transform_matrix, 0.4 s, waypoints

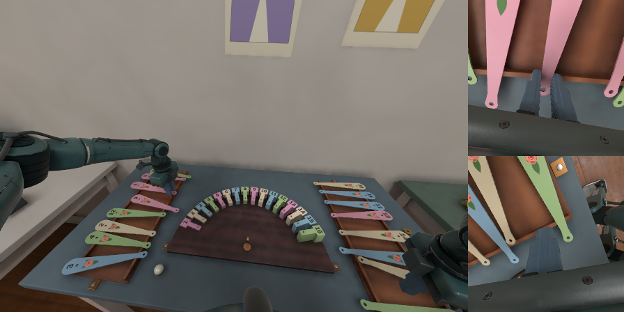R 283 -356 103, 0 -1 -100, -97 25 0, 0. L 551 332 40, 0 0 -100, 99 -14 0, 14. Base. Camera 118 10 533, 82 10 -56, 11 -99 0
right matrix: -0.254 -0.967 -0.001 0.283 -0.967 0.254 -0.007 -0.356 0.007 -0.001 -1.000 0.103; gripper: 0.000
left matrix: 0.135 0.991 0.003 0.551 0.991 -0.135 0.003 0.332 0.004 0.003 -1.000 0.040; gripper: 0.014
base: 0.000 0.000 0.000

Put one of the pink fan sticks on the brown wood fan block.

right matrix: -0.254 -0.967 0.000 0.283 -0.967 0.254 -0.007 -0.356 0.007 -0.002 -1.000 0.104
left matrix: 0.134 0.991 -0.003 0.529 0.991 -0.134 -0.006 0.292 -0.006 -0.002 -1.000 0.101; gripper: 0.000
base: -0.001 0.000 0.000
